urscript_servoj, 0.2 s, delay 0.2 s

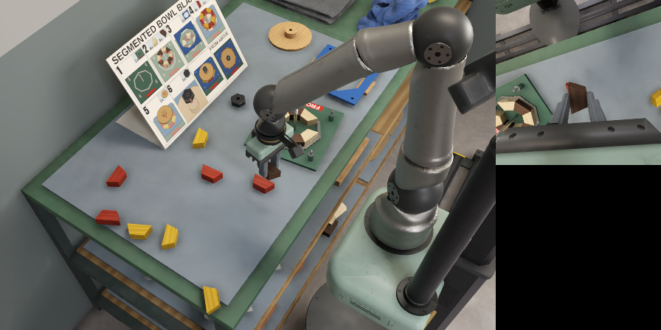R joints 39 4 54 133 -4 45 31, 363 80 151, 0 1 -100, 22 98 0, 29. Torso joints 496. Camera -18 739 1162, 34 -50 -80, -84 -55 -1
servoj([0.6811, 0.0727, 0.9460, 2.3202, -0.0737, 0.7829, 0.5385])
rq_move(188)
set_torso([0.496])

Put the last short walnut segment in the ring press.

servoj([0.8354, 0.0445, 0.7569, 2.3257, -0.0442, 0.7891, 0.5137])
rq_move(214)
